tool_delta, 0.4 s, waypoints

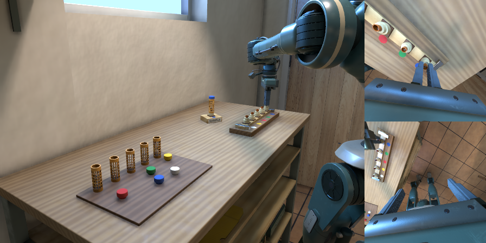R 661 16 1158, 0 100 0, 100 0 9, 110. L 409 315 1345, 1 100 0, 9 0 100, 11. Base. Camera 392, 0 29 96, 100 0 0

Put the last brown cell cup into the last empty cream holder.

R500500500 L500500504500500500511 B500500500
